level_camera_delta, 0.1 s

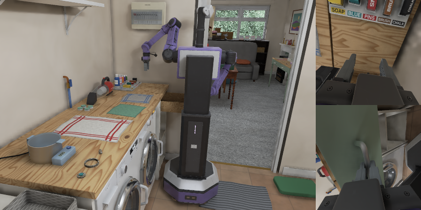R 354 709 2116, -81 57 17, 56 82 -11, 12. L -102 416 2220, 0 100 0, 22 0 98, 60. Base. Camera 1509, 0 33 94, 100 -1 0

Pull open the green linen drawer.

R508500498500500500488 L500500500 B500500500
